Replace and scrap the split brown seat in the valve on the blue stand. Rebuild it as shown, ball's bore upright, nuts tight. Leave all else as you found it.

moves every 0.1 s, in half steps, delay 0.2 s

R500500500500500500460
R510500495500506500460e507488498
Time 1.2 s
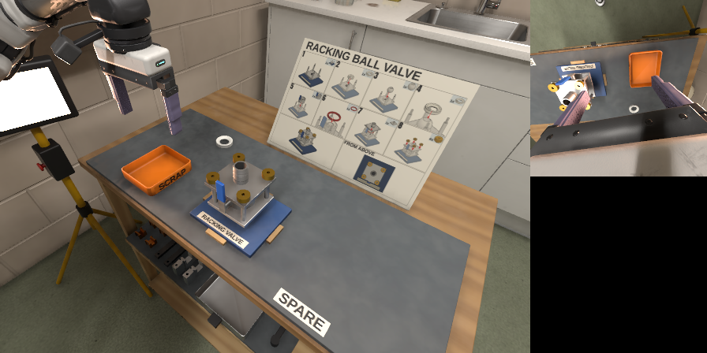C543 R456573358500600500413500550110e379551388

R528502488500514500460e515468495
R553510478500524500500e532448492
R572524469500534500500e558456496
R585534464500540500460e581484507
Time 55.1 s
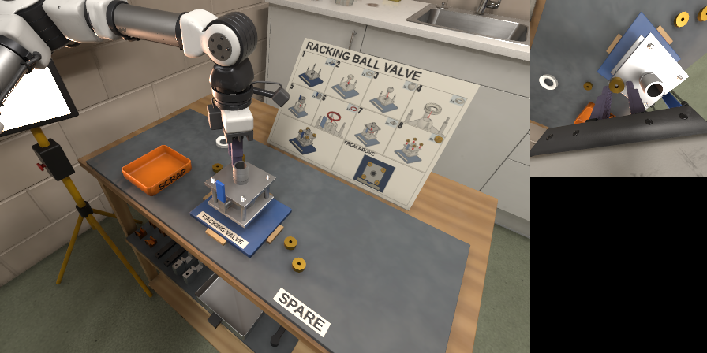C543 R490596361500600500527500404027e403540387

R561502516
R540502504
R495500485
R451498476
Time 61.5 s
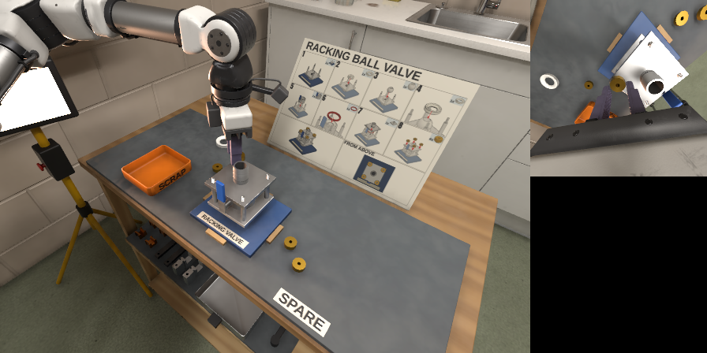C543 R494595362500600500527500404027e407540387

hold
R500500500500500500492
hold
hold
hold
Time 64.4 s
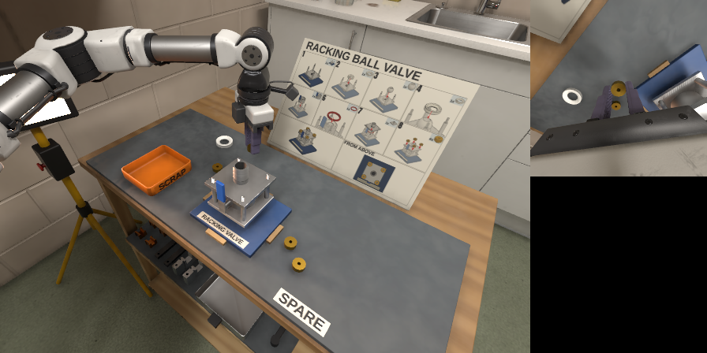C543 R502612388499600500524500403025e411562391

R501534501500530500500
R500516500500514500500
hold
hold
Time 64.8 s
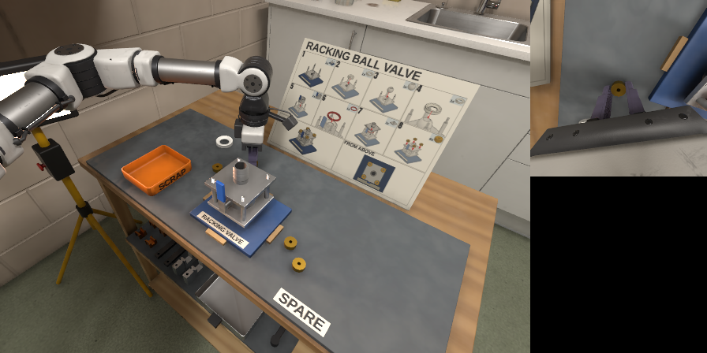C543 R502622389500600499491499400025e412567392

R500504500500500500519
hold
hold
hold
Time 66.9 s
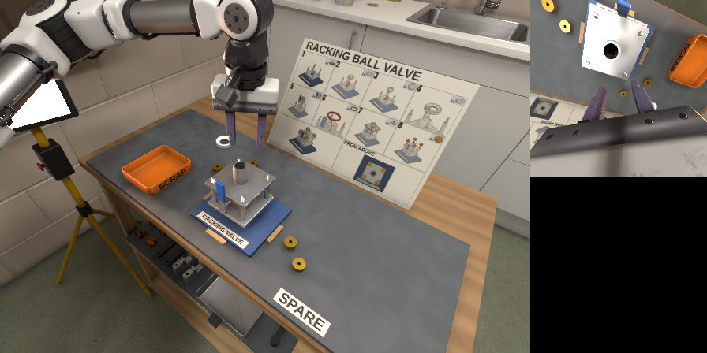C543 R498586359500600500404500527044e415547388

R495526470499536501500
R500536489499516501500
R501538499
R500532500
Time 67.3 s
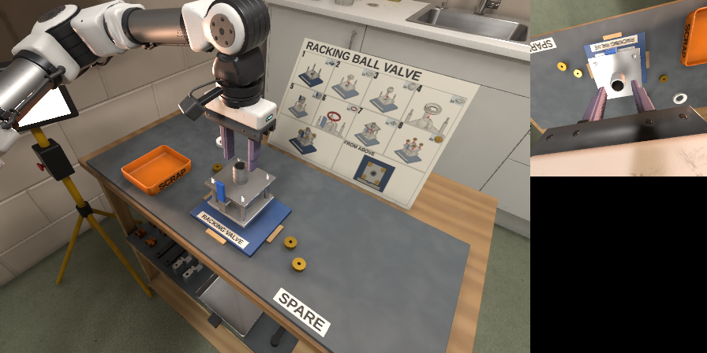C543 R496589349500600500420500560044e417551388

R499518499500500500500
R500506500
hold
hold
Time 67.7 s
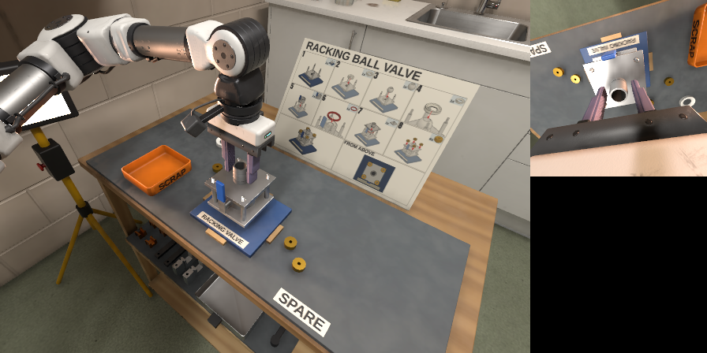C543 R497595349500600500420500561044e417553389

R500500500500500500460
R500500500500500500460
R500500500500500500460
R500500500500500500460
hold
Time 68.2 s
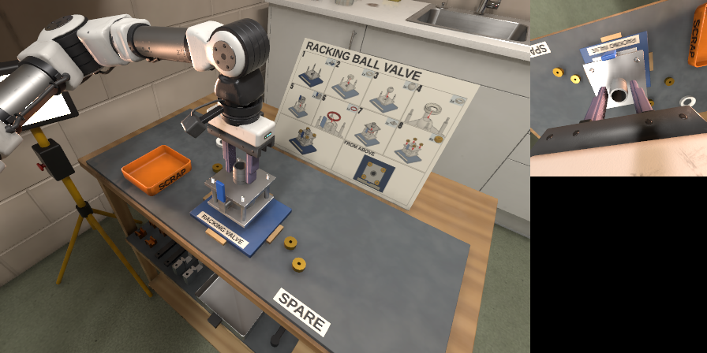C543 R497595349500600500420500561033e417553389

hold
R500498500
R500488500
R500476500
R500466500
R504462498e500464492
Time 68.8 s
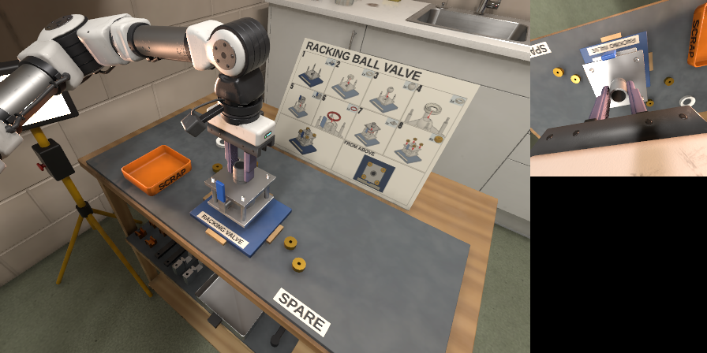C543 R497593349499600500420500561029e417552389

R520460496e509448484
R538462494e529456481
R565470489e559474475
R586478487e577486470
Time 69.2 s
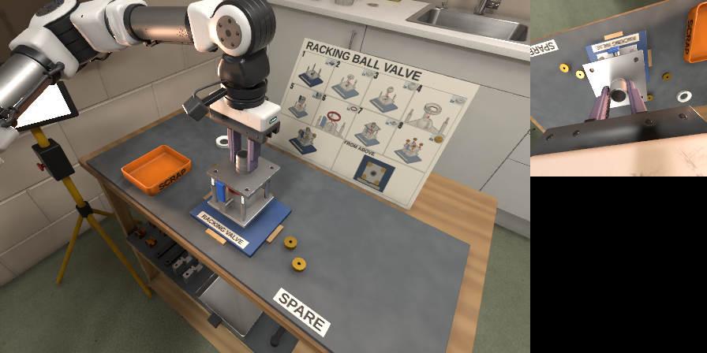C543 R501586348499600500420500561029e420544386

R597490484e588494464
R601502482e589502460
R600522484e588512459
R594538484
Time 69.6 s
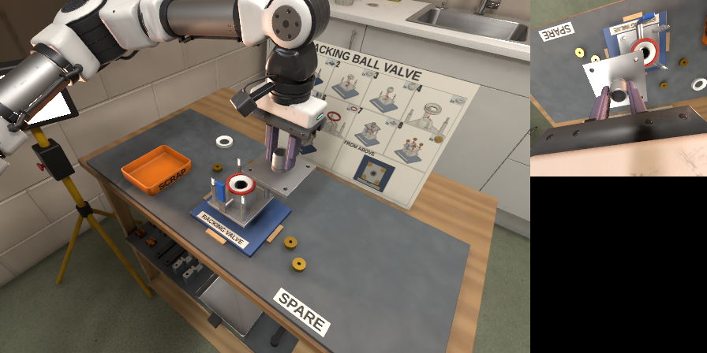C543 R520584345499600500421500561029e438543379

R583556487
R570570489
R553586490
R538592492
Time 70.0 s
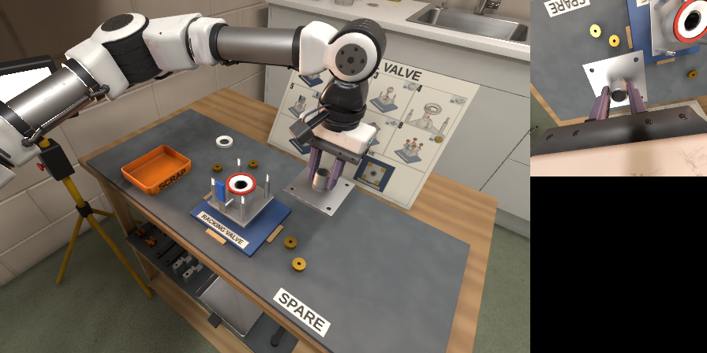C543 R536594342499600500421500561029e450547372

R523588496
R511578500
R504558498
R501536499
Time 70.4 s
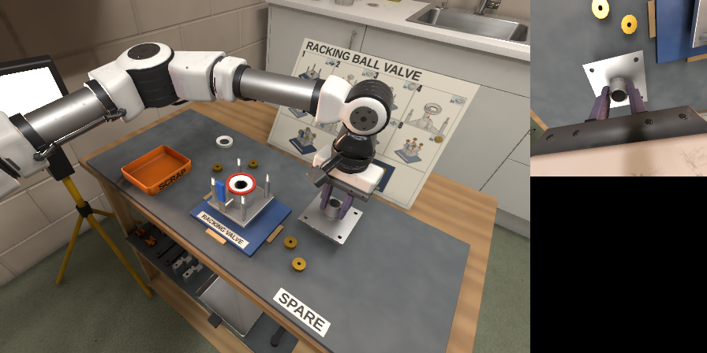C543 R544615341500600500420500561029e458558369

R499514499
hold
hold
R500496500
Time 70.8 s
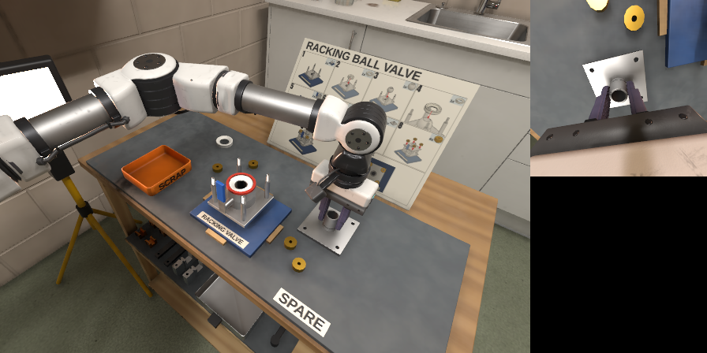C543 R544619341500600500420500561029e458561369

hold
hold
hold
R500500500500500500540
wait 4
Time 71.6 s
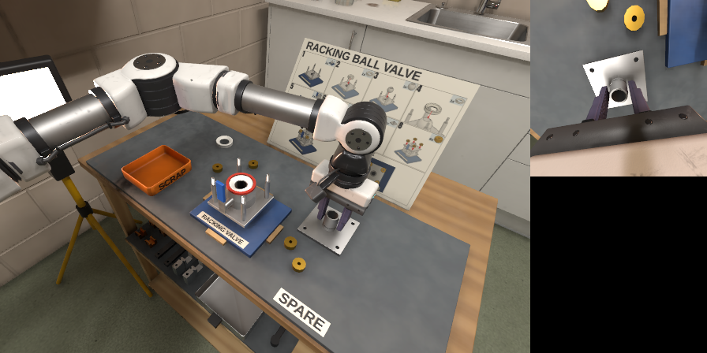C543 R544619341500600500420500561042e458561369

hold
R500494500
R499480499
R497460500
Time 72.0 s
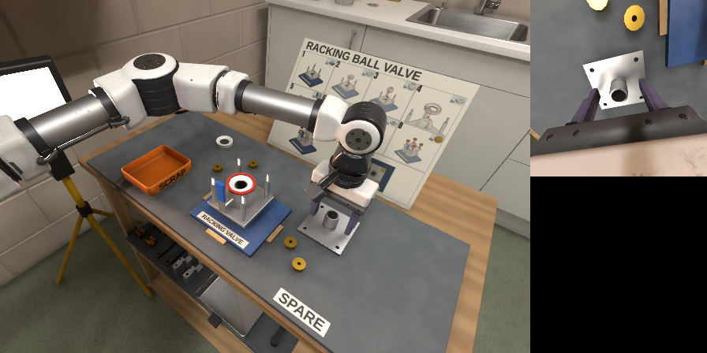C543 R544619341500600500420500561069e458561369

R496440502
R489424503
R470412505
R448414509
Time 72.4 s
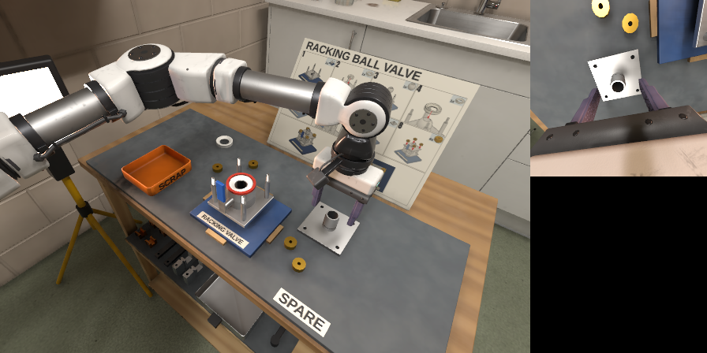C543 R543607341500600500420500561069e457555369

R424430514
R406452516
R394474517
R390492518
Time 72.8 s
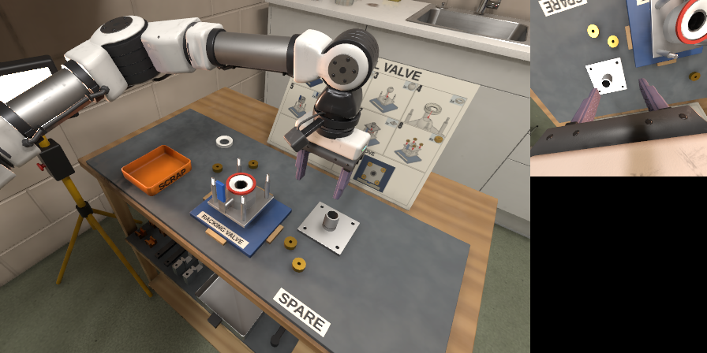C543 R531593343500600500421500561069e449548374

R389510520
R394524517
R411534513
R437536509
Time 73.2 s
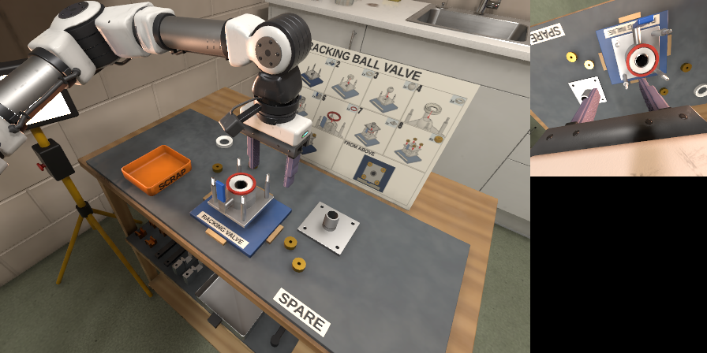C543 R505593347501600500420500561069e424546386

R465534506
R486528501
hold
R500504500
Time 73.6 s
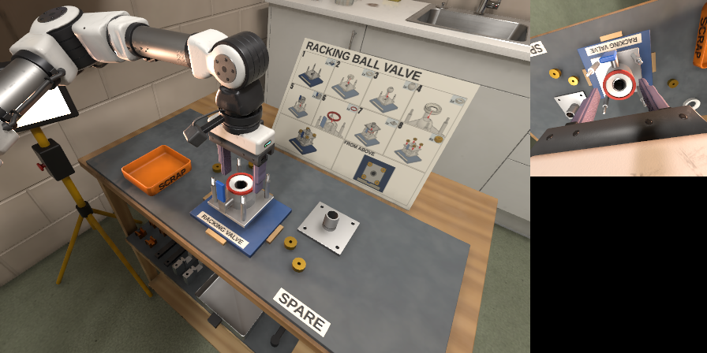C543 R497600349500600500421500561069e415550389

hold
hold
R500500500500500500485
hold
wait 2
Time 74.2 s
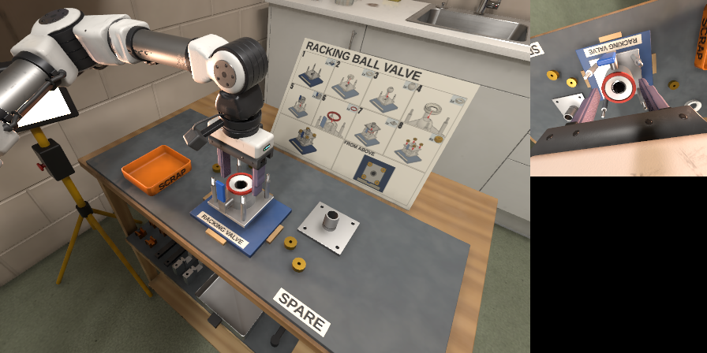C543 R497601349500600500420500561069e416550389

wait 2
R500498500
R500492500500500500495
R500488500
hold
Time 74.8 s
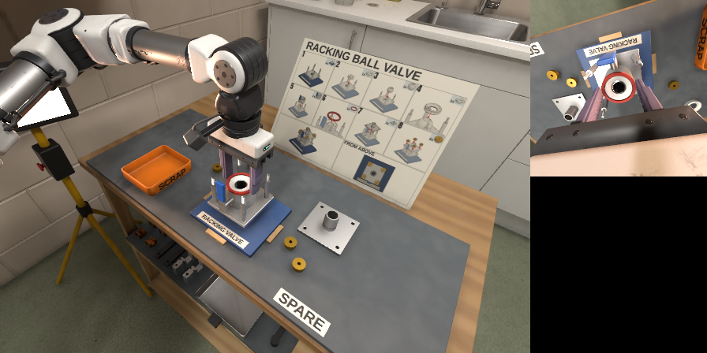C543 R497601349500600500420500561058e416550389

hold
hold
R504480498
R508462494
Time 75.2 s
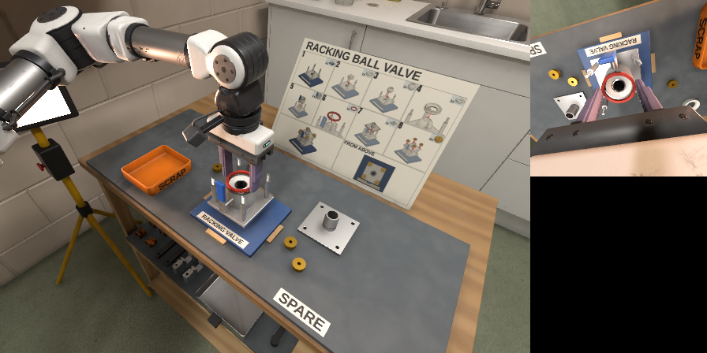C543 R497599349500600500420500561058e416549388

R521458484
R536466473
R556484457
R573504445
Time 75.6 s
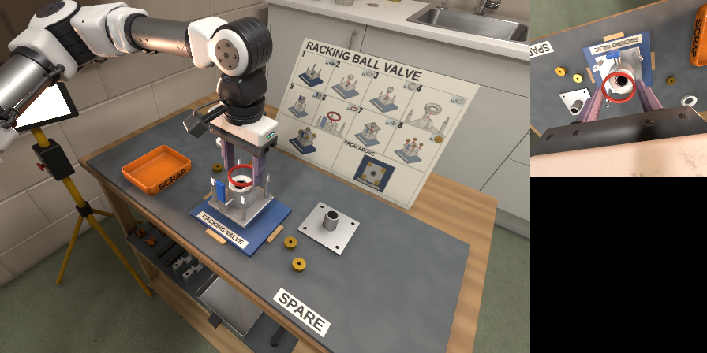C543 R499593347500600500420500561058e418546387

R580524441
R581536439
R580544440
R578550439
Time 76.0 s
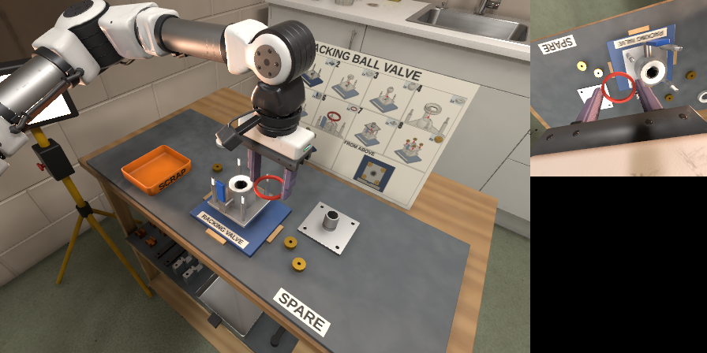C543 R513593337499600500421499561058e434545381

R576556442
R574562444
R572566446
R566570449
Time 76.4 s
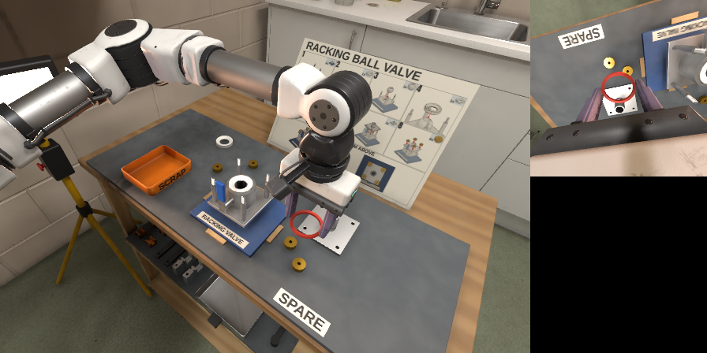C543 R529603324499600500420499561058e452550372

R555568458
R543564469
R526550481
R512534492
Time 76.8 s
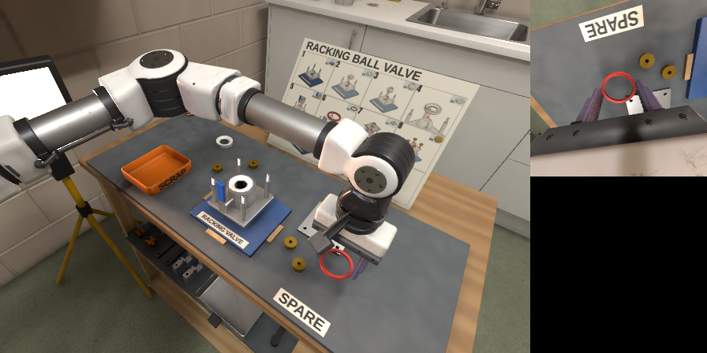C543 R544618313499600500420500561058e468559359

R503518500
R500506500
hold
hold
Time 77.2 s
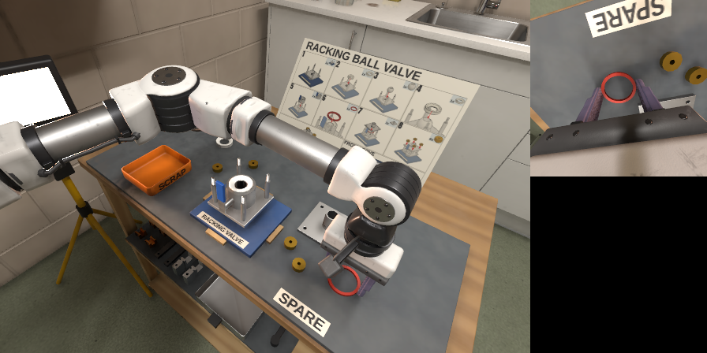C543 R546624311500600500420500561058e469561358

R500502500
hold
hold
hold
R500500500
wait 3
R500500500500500500515
R500500500500500500511
hold
hold
R499498501
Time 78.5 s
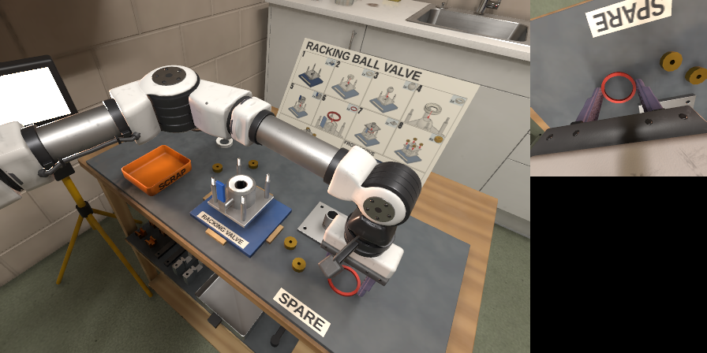C543 R546624311500600500420500561062e469561358

R496484504
R489468509
R472452521
R455444534
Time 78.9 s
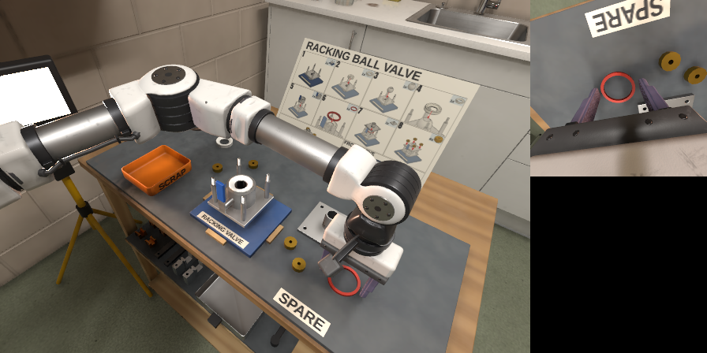C543 R546622311500600500420500561069e468560359

R441440546
R433444552
R427448555
R424450558
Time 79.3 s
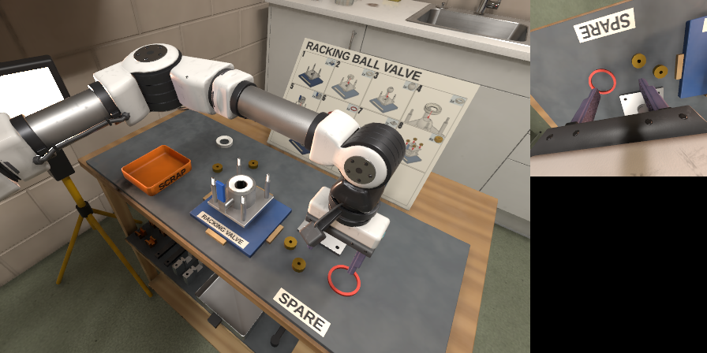C543 R537612318500600500420500561069e460554366

R423456559
R423460559
R420466560
R419472561
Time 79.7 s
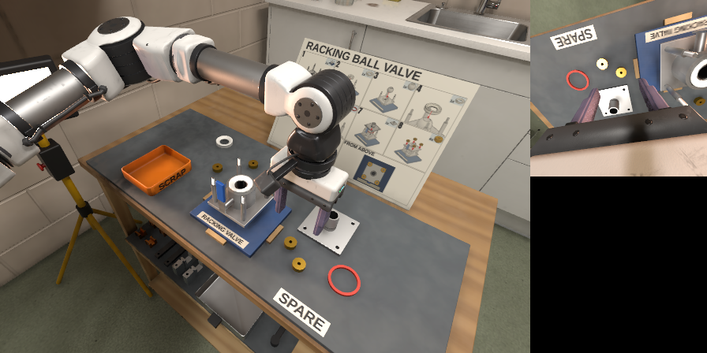C543 R522601330501600500420501561069e444548377

R422482561
R428496554
R446514540
R464530527
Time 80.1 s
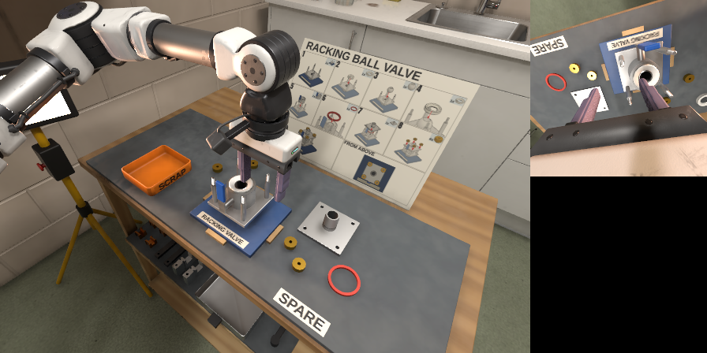C543 R505595342501600500420500561069e425546385

R482542513
R493548504
R500542500
R501532499
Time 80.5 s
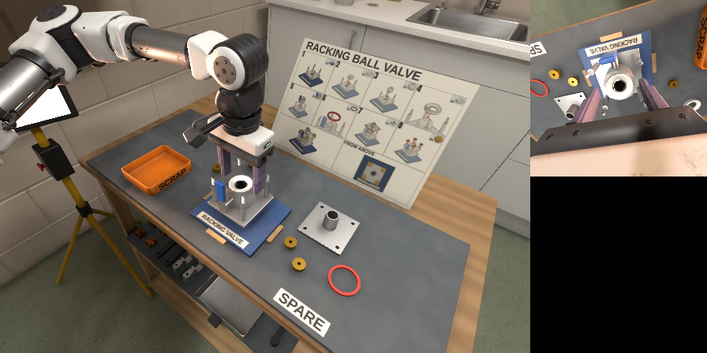C543 R497601349500600500421500561069e415549389

R500516500
R500506500
hold
hold
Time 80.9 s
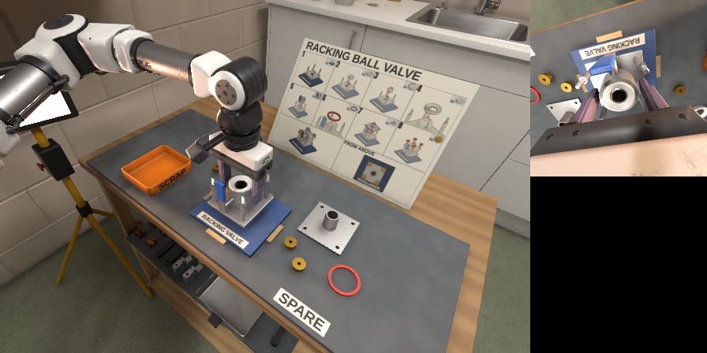C543 R496608349500600500420500561069e416553389

R500500500500500500480
hold
hold
hold
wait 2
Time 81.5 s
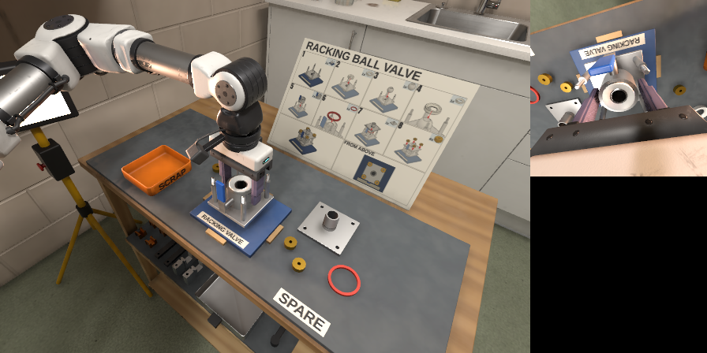C543 R497608349500600500420500561059e416553389

R500496500
R500486500
R500472500
R500464500
R500462500
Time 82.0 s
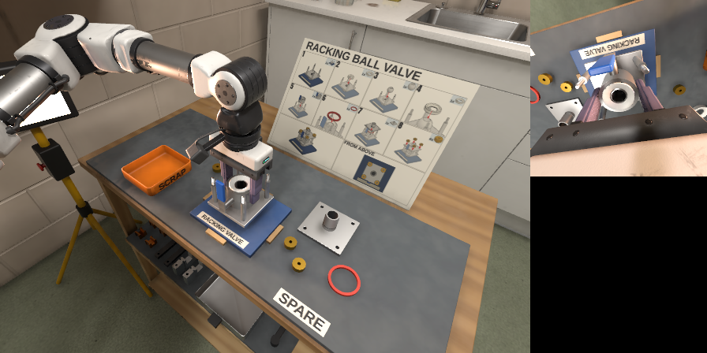C543 R497607349500600500420500561059e416552389

R500464500
R500464500
R500460500
R496458504
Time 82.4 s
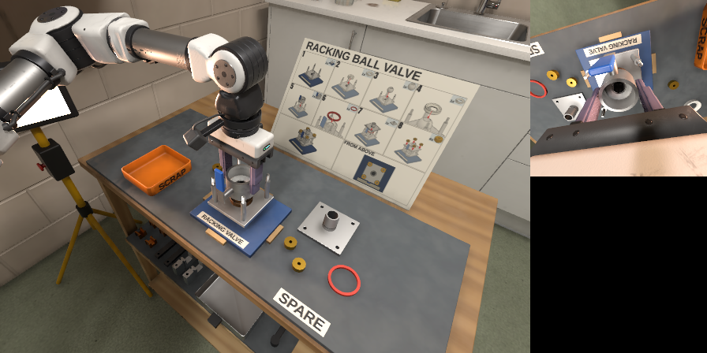C543 R497600349500600500420500561059e415549388

R488452516
R473452532500498500500
R455462554500496500500
R439478572
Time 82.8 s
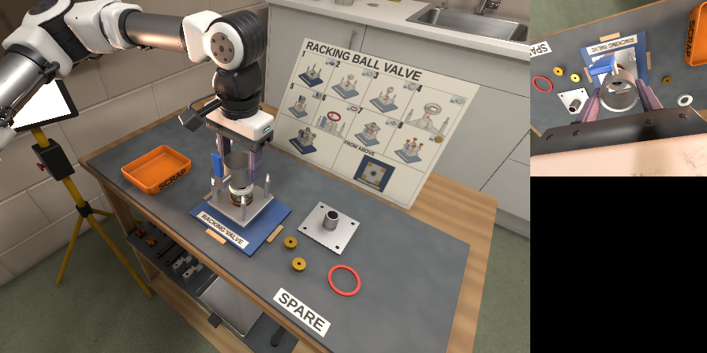C543 R495590351500600500420500561059e412544388

R429494582499496501500
R427506585
R428514586500496500500e408518499
R428522586e408496488
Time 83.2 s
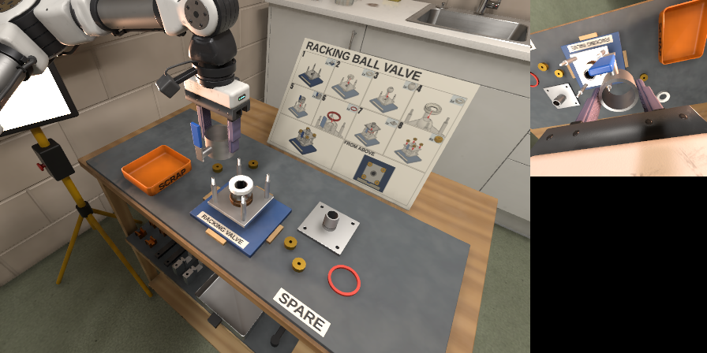C543 R484586364500600500419500559059e399546389

R428528583500496500500e413500485
R429530582e422518487
R429536582500496500500e432530488
R432540582e440532488
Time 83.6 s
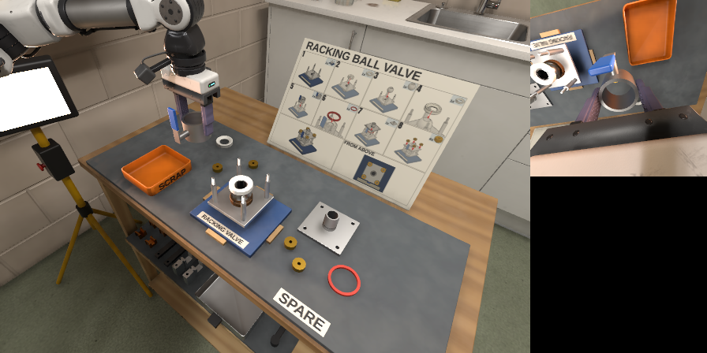C543 R469591382500600500418500557059e379548388

R432544579501496501500e444530486
R433548577
R435554576500496500500
R440558570500496500500
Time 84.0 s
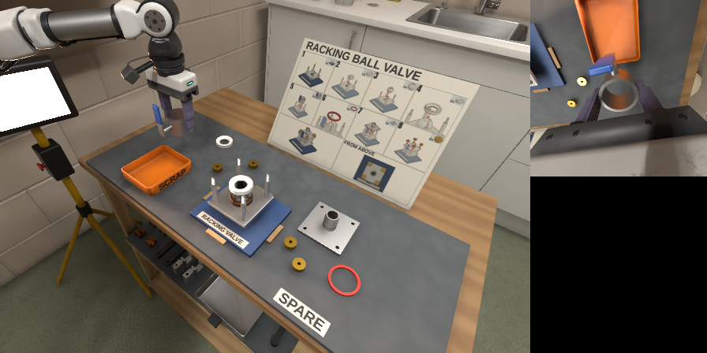C543 R454600400500600500416500555059e366555385

R451562558500496500500
R462560544
R478548523
R492532509501498501500
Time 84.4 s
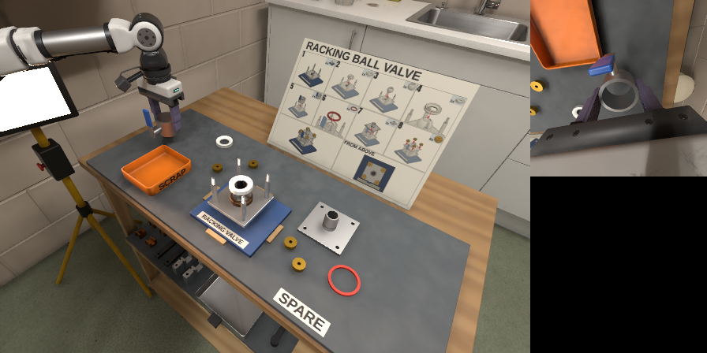C543 R441614416500600500415500552059e356564382

R499514501
R500502500500500500500
hold
hold
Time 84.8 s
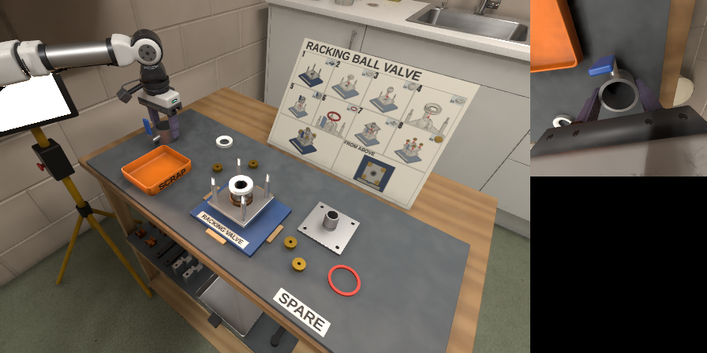C543 R439620418500600500414500552059e356566382

R500502500500500500514
R500502500500500500508
hold
hold
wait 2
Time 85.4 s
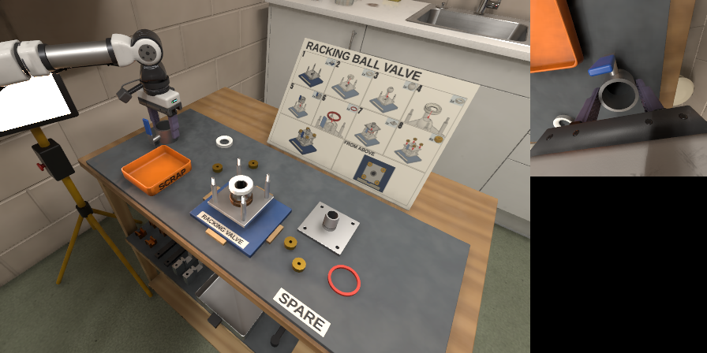C543 R439620418500600500415500552067e356566382

R500496500
R500480500
R501462499
R504452496
R510448490
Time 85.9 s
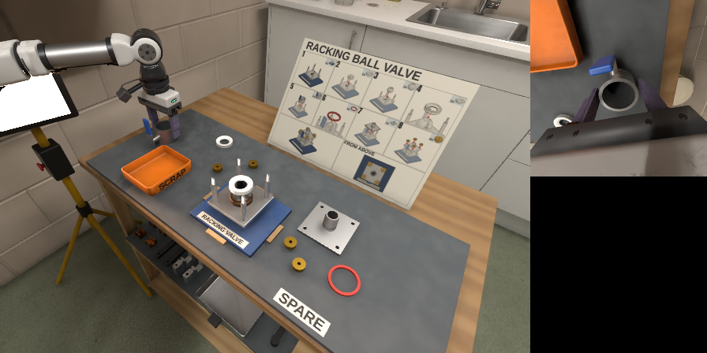C543 R439619418500600500415500552067e356565382

R525444474500502500500
R541444453
R554448436500504500500
R562456427
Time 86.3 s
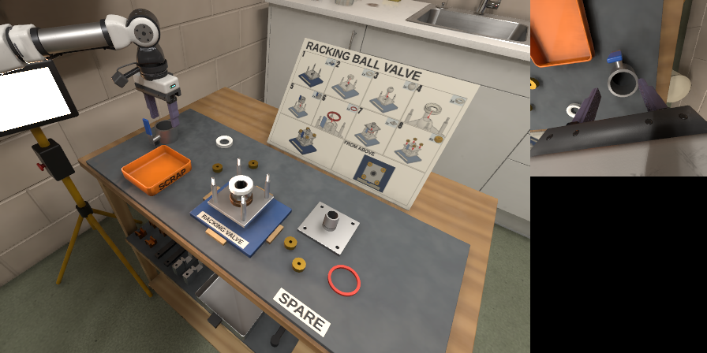C543 R442606414500600500415500553067e359558383

R567464423499504501500
R566470420
R566472420499504499500
R568476421
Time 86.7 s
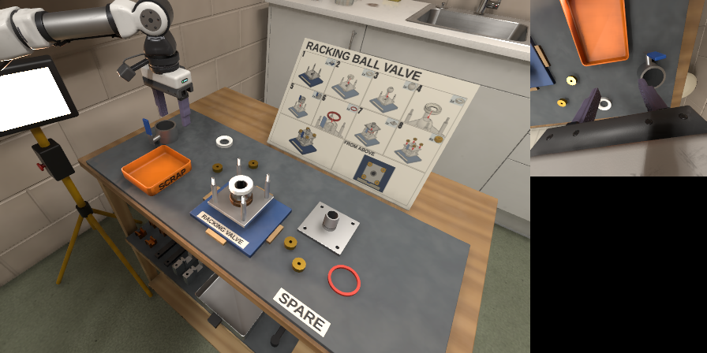C543 R454598400500600500416499554067e366553385

R569480420500504500500
R569486417500504500500
R569488417500504500500
R571492418
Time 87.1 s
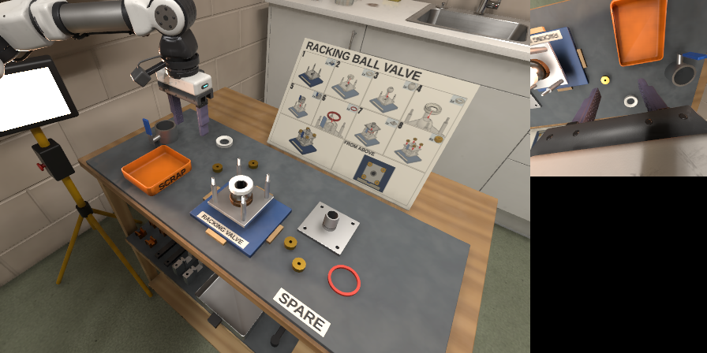C543 R470593381499600500418499557067e383547388

R571498418499504499500
R569504420499504499500
R567512423
R561522428500502500500
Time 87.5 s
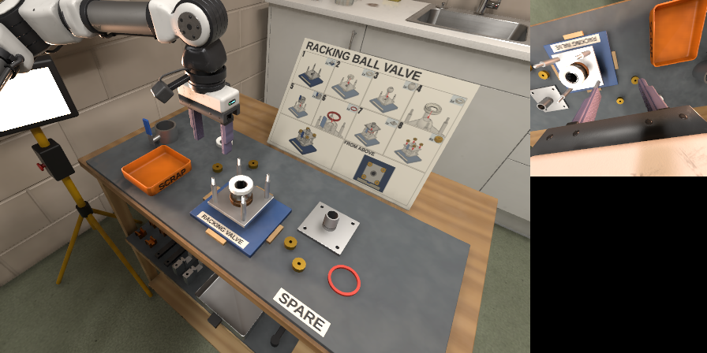C543 R483592365500600500419499558067e396544389

R545534446500504500500
R527540465
R512538484
R504530496
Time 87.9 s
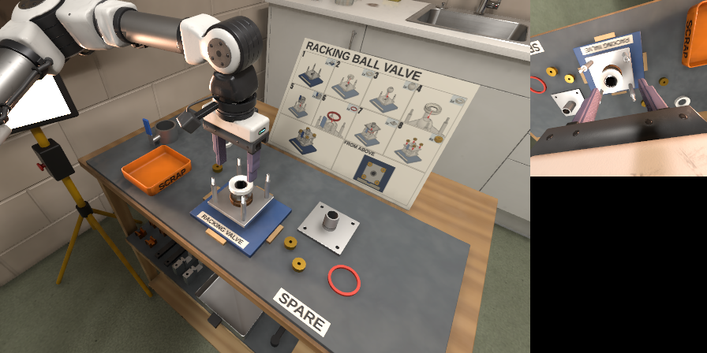C543 R495596351499600501420499560067e413544387

R500518500
hold
hold
R500498500500500500475
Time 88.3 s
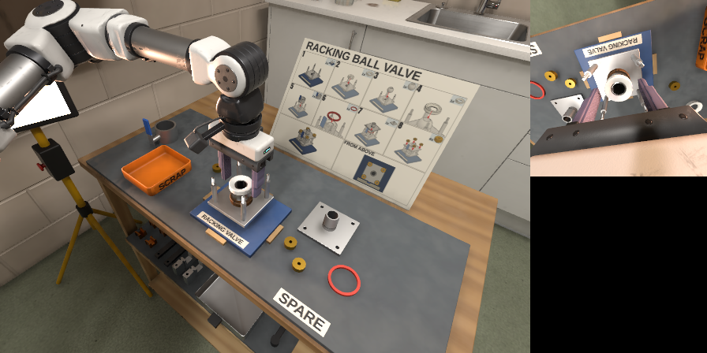C543 R497603349500600500420500561067e415547388

hold
R500500500
hold
hold
hold
